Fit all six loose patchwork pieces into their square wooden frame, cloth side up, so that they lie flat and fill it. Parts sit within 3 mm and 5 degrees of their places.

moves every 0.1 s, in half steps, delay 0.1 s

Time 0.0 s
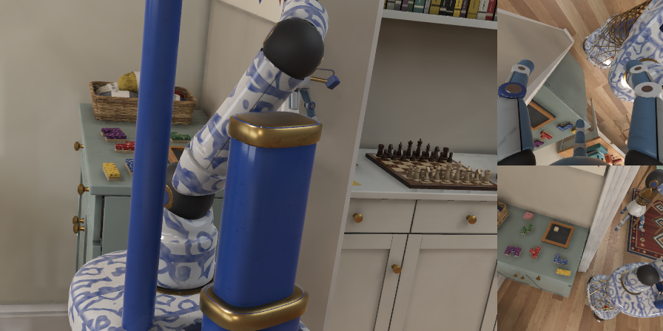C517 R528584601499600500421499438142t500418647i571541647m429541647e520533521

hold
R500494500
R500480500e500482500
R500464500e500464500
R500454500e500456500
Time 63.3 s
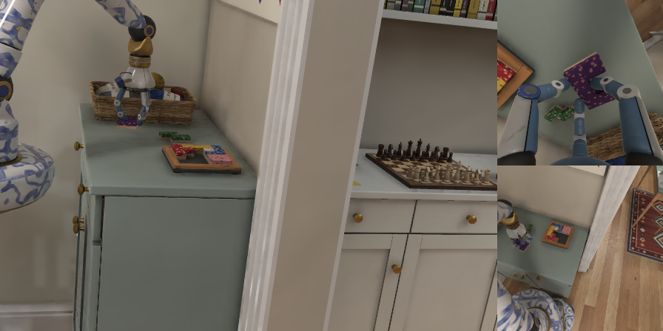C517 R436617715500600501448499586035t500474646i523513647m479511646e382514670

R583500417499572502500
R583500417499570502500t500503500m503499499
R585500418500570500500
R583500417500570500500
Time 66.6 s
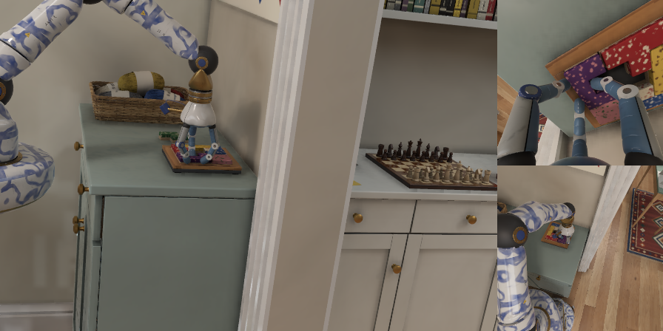C517 R480626671501600502569497573034t500475646i523514647m479511646e407526669

R500500500t500501500i497498499m502501500
Rt500501500i499500500m501500500
Rt500499500i501500500m499501500
Rt500498500i501501500m498501500
Rt500497500i502501500m498501500
Rt500497500m497502500
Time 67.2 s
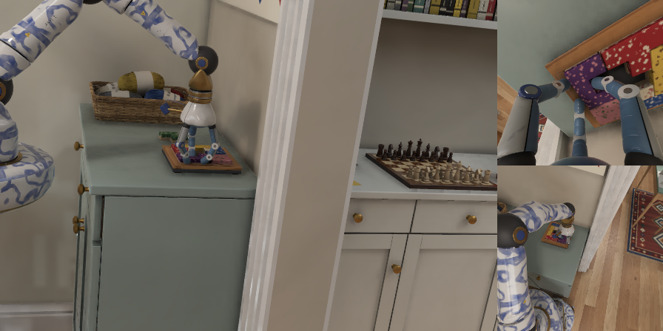C517 R480626671501600502569497573037t500474646i525515647m478511646e407526669

Rt500495500i503502499m495504500
Ri502501499
hold
hold
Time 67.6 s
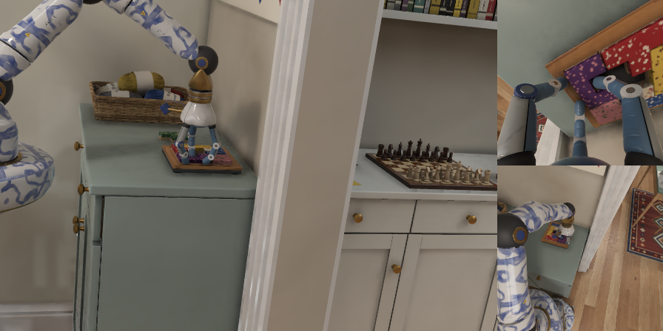C517 R480626671501600502569497573046t500469646i527516647m474515646e407526669

R500496500t500499500m499501500
R500488500
R500476500
R501464498
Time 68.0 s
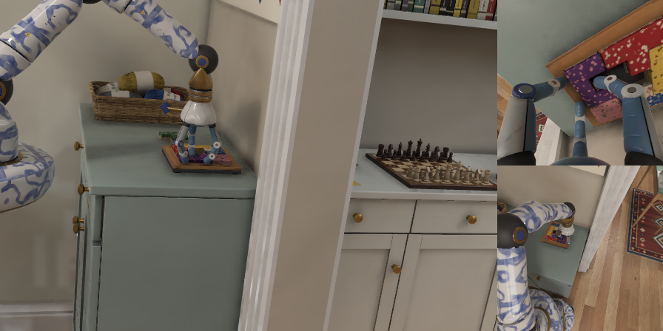C517 R480625671501600502569497573048t500468646i528516647m472516646e406525669

R497466508500502500500t500494500i505503500m495503500
R491482526500506500500t500488500i510506500m490506500
R482496551499510502500t500487500i512507500m488507500
R473500575499516502500
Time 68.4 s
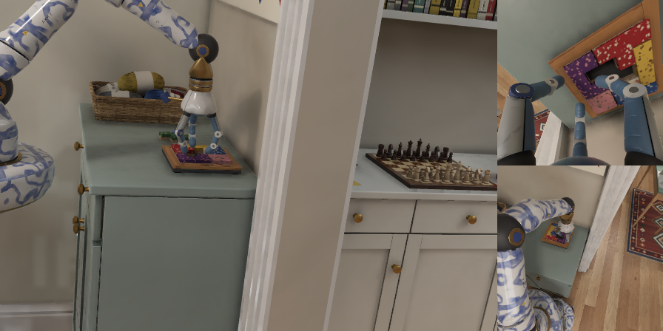C517 R479619674502600502570497571059t500462646i532519647m468519647e404524669

R466500596499522502500e470508547
R459500609499524502500i502501500
R458500617500526500500
R458500617500526500500
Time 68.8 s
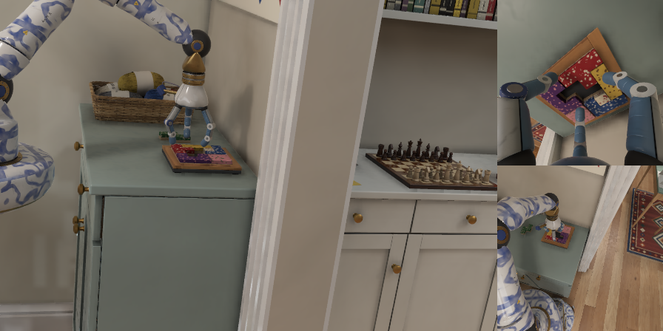C517 R472619693501600501580499560077t500454646i540523647m460523646e398525678

R457500619499526502500
R459500615499526502500
R461502607500524500500
R463504597500522500500
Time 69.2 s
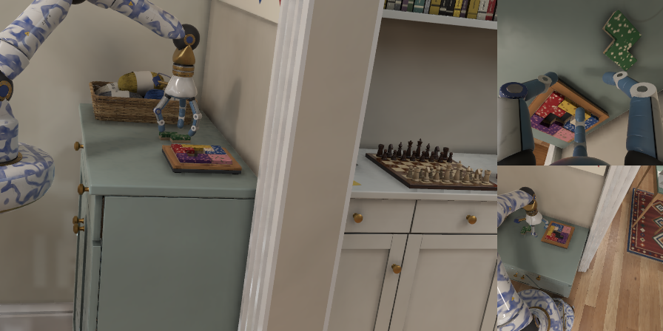C517 R464619719500600500590500543077t500454646i540523647m459523646e393530688

R470506578500518500500e486532540
R478510560502514501500
R486512540502508501500
R493512521500504500500
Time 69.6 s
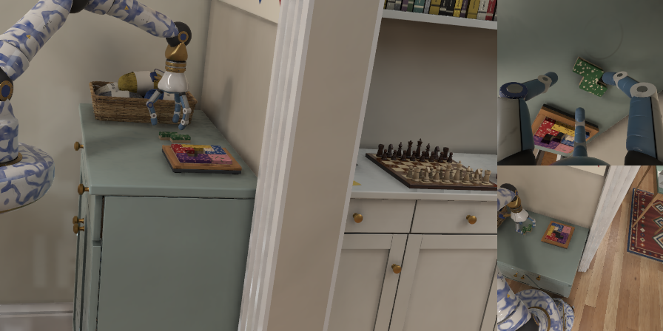C517 R457621738500600500596500529077t500454646i540523647m459523646e390537697

R497510509500502500500
hold
R500502500
hold
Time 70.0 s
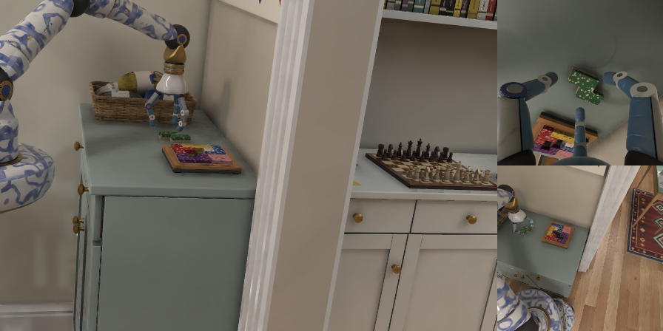C517 R456623740500600499596500528077t500454646i540523647m459523646e390538698

R500500500
hold
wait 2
R506508494
R512518491
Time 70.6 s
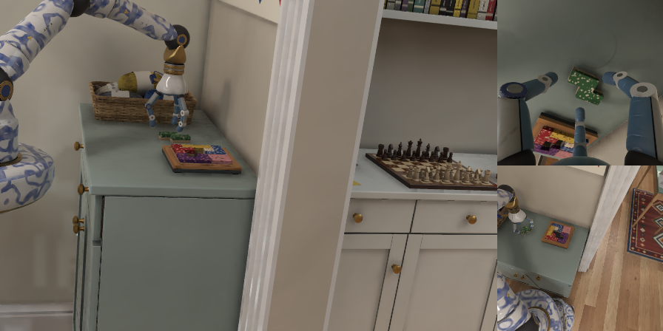C517 R456623740500600500596500528077t500454646i540523647m459523646e390538698

R511526493
R505528498t500503500i498498500m502499500
R501522498i496497500m504498500
R500512500t500502500i498499500m502499500
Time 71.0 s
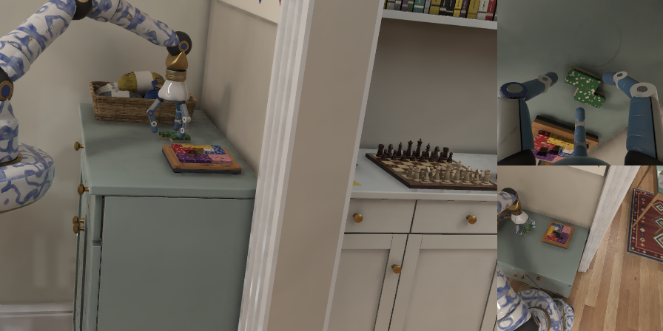C517 R458628739500600500596500528077t500454646i540523647m460523646e392540699

R500506500t500503500i496498500m504498500
Rt500500501i500501500m501500500
Rm499500500
Rt500503500i498499500m502499500
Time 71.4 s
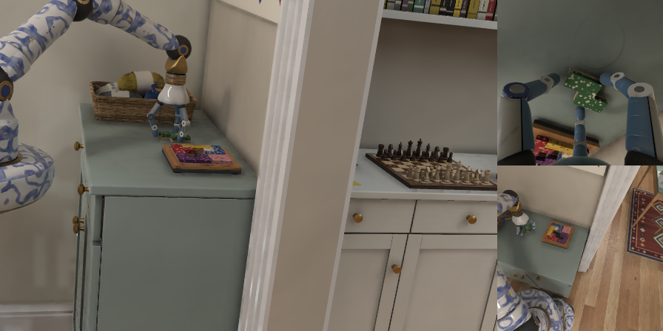C517 R458630739500600500596500528071t500456647i537522647m463522647e392541699

Rt500509499i492495500m507496500
Rt500502499i498498500m502499500
Rt500505499i493496499m507496499
Rt500504499i493497498m507496498
Rt500505499i492496498m508496498
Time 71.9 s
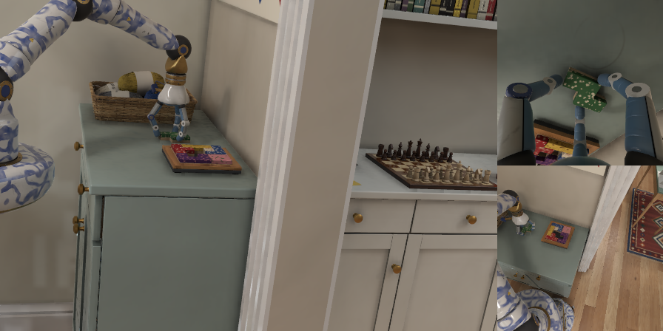C517 R458630739500600500596500528060t500463646i534519647m466519646e392541699

hold
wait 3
R498490499
R498482499
R500468500
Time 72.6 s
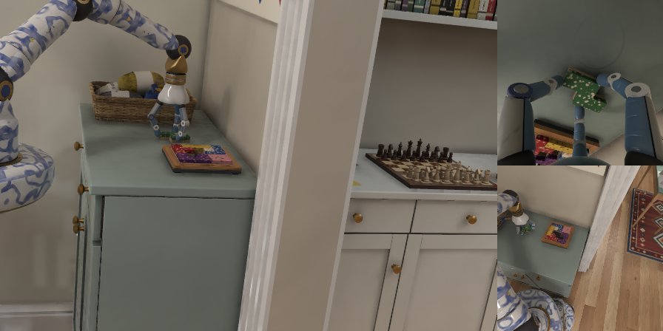C517 R458629739500600500596500528059t500463646i533518646m466518646e392541699

R503458497502498501500
R507454486502488501500
R511456470500476500500
R520470450500462500500
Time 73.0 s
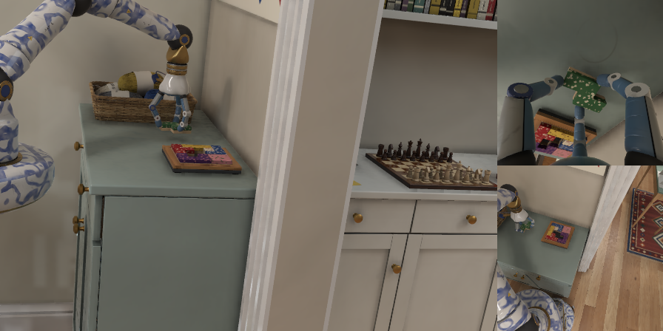C517 R459621737500600501595500531059t500463646i533518646m466518646e391537696

R530484434500448500500
R535494421500436500500
R538498412498430499500e521476461
R539500408498428499500e523480459
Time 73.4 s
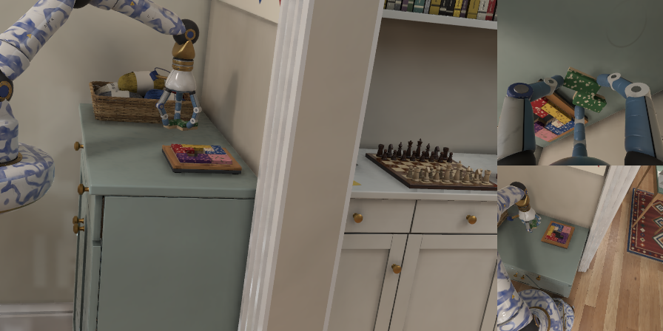C517 R464617724500600501577499564059t500463646i533518646m466518646e394531688

R539500408500428500500e527482454
R541498409500426500500
R539498408498426499500i493498499m508498499
R535502419499434497500
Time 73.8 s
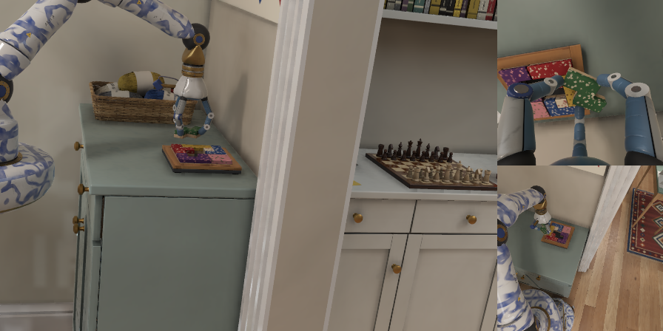C517 R473617704500600501532499595059t500463646i533518646m466518646e400527678

R531504430501444498500
R524506445500458500500
R516508461498470499500i492498498
R510510478498482499500
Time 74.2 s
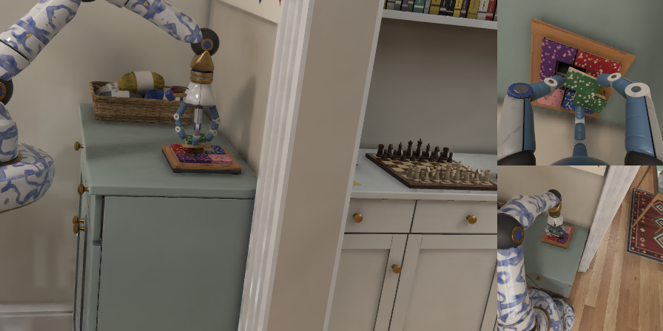C517 R480618687501600501488499599059t500464646i534518647m466519647e406525669

R504508489500490500500
R502506494500496500500
hold
hold
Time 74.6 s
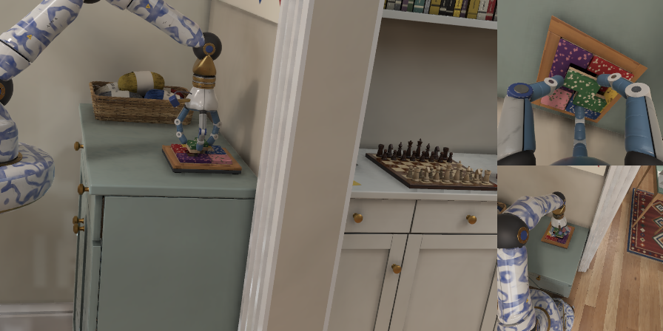C517 R481620685501600501481500598059t500464646i533518646m466519647e407526668

R499500502
hold
hold
hold
R498500499499500497500
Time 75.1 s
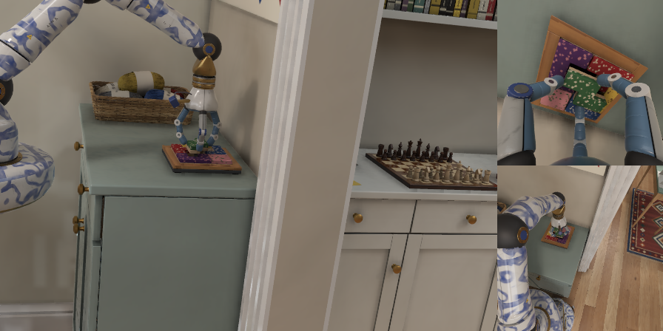C517 R481620685501600500481500598059t500464646i533518646m466519647e407526668

R497502501499502497500
R497504501
R498508499
R500508500
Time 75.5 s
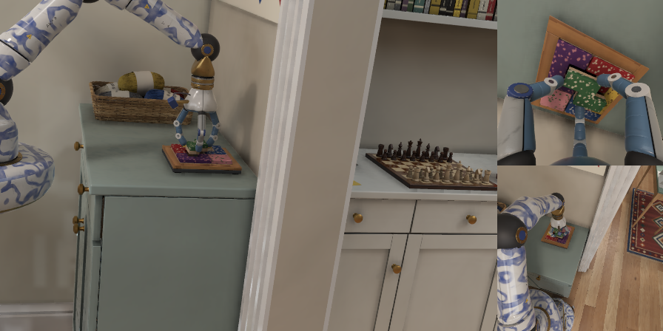C517 R480621685502600500482501598059t500464646i533518646m466519647e406526669

R500508500
R500510500i492499499
R500510500
R500506500
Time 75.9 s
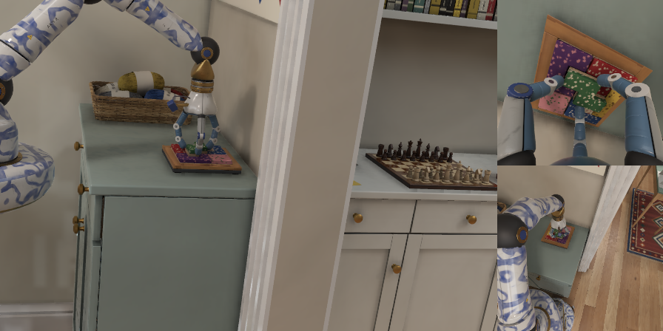C517 R480623685502600500482501598059t500464646i533519647m466519647e407526669

hold
Ri492498498
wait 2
Rt500501500i496499499m504499499
Rt500501500i500500501m501500500
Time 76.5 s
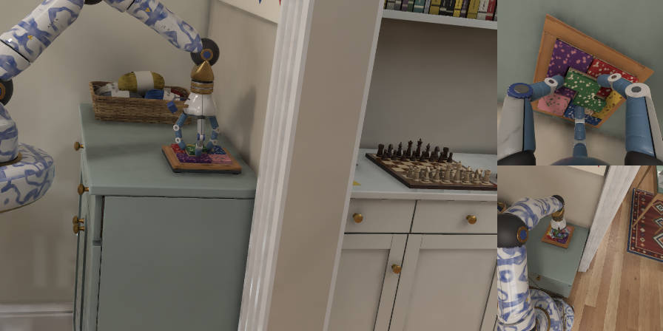C517 R480624685502600500482501598059t500464646i533519646m466519647e407526669

Rt500499500i501501500m499500500
Rt500498500i501501500m499501500
Rt500497500i502501500m498501500
Rt500497500i502502500m498502500
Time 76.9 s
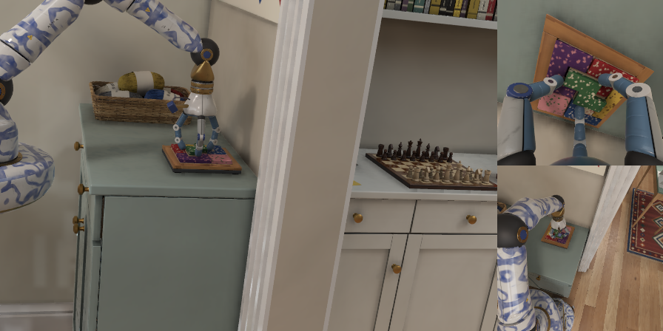C517 R480624685502600500482501598064t500462646i535520647m464520647e407526669

Rt500494500i504502500m497502500
hold
Rt500496501
Rm499501500
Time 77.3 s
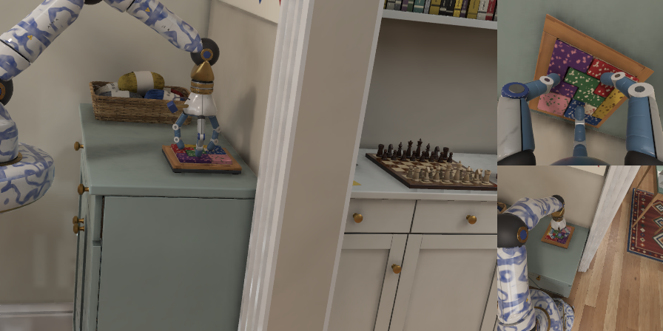C517 R480624685502600500482501598072t500456646i539522647m462522647e407526669

R500496500
R500488500
R500476500
R500464500
R495460496t500495500i505503500m495503500
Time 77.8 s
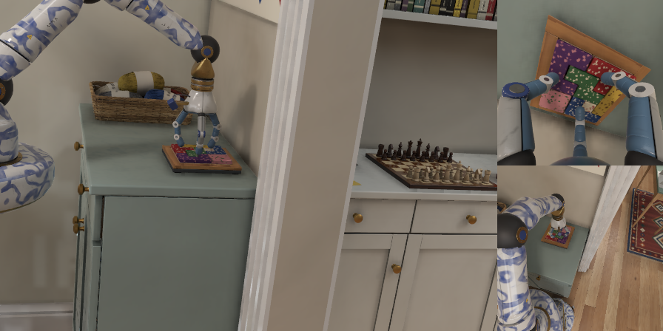C517 R480621685502600500482501598073t500455647i539522647m461522647e406526669

R487460489t500489500i509506500m490506500
R480464484499500502500t500484500i513508500m487508500
R478462484t500486500i512507500m488507500
R479464486
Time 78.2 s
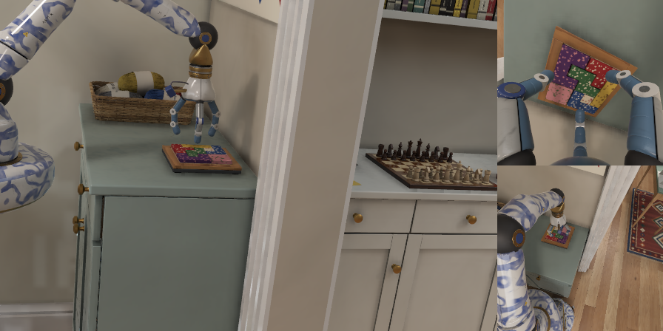C517 R478613683502600500482500598093t500445647i547527647m453527647e402522666

R481468487499500502500
R484476490
R489482494
R495490496499500502500
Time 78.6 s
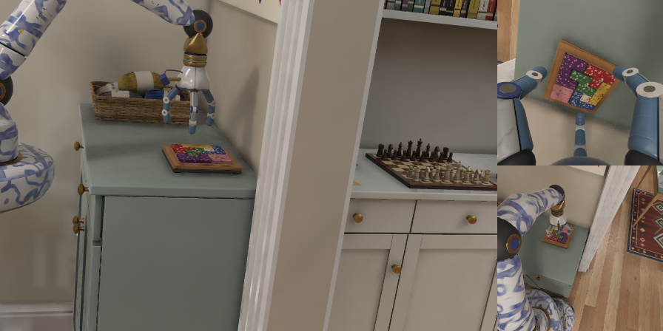C517 R474606680501600500482500598110t500437647i554531647m446531647e398518663

R499496497
hold
R500498500
hold
